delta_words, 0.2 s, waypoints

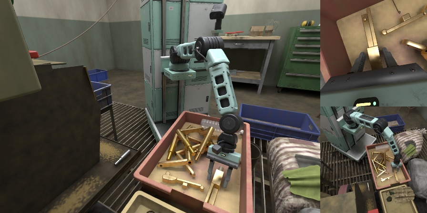R 212 511 423, -23 91 -35, -84 0 54, 50. Camera 538, -1 42 91, 100 1 0

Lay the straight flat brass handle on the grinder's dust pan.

R left 1 down 3 near 2 tipaway 0
